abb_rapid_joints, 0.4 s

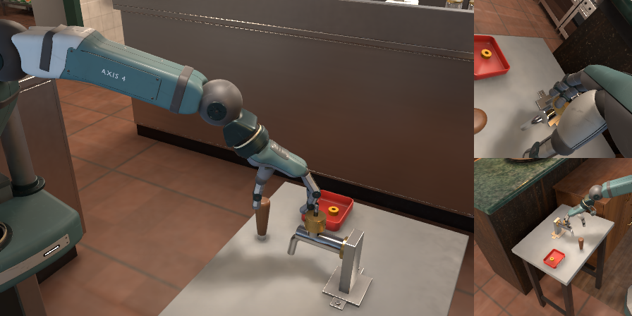R joints -35 23 86 34 0, 561 375 982, 1 0 -100, 82 58 1, 78, tips 15 -4 124, 24 95 125, 6 83 125. Torso joints 487. Camera 969 -237 1490, -57 66 -49, 76 65 -1
MoveAbsJ [-35.3,22.7,86.4,33.7,0.1], vmax, fine, tool0;
g_MoveTo 78.2;
Set_thumb [14.8,-4.1,124.4];
Set_index [24.4,95.5,125.5];
Set_middle [6.2,82.7,124.7];
Set_torso [486.8];

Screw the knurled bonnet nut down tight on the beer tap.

MoveAbsJ [-34.6,28.2,78.6,36.3,0.0], vmax, fine, tool0;
g_MoveTo 91.4;
Set_thumb [14.8,-4.0,124.5];
Set_index [24.2,96.8,125.1];
Set_middle [7.7,108.2,123.7];
